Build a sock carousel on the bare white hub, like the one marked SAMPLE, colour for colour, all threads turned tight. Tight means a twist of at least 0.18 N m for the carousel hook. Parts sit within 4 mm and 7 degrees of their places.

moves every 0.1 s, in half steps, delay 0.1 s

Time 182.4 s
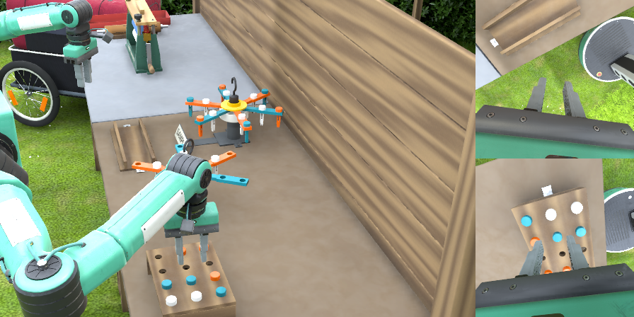C529 R481727532499600501403499477038e429679454 L387700716501600499465500406028e304670749

R505582487498496498500
R500560498
R498532500
R498512500
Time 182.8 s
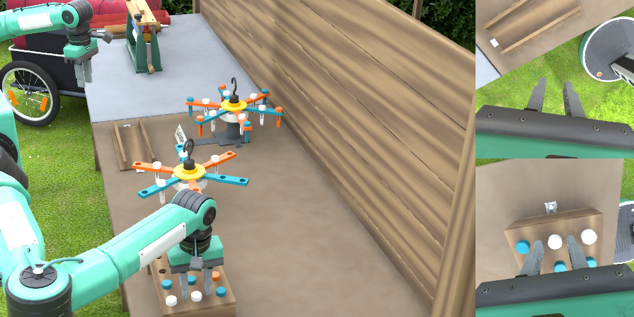C529 R483743527500600500404500471038e427681453 L388700716500600499465500406028e304670749

R498504500
hold
hold
R498498500500500500462
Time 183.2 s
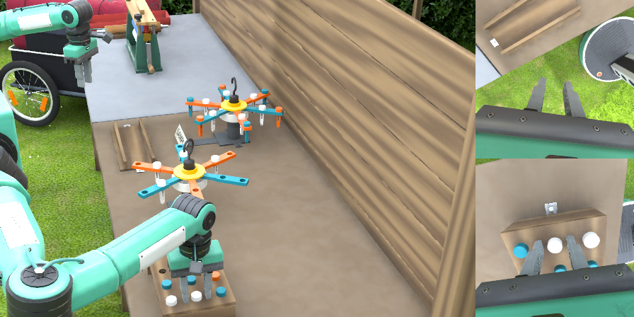C529 R483745527500600500404500472038e427681453 L387700716501600500465500406028e304670749

hold
hold
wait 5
R498498502
R497498503
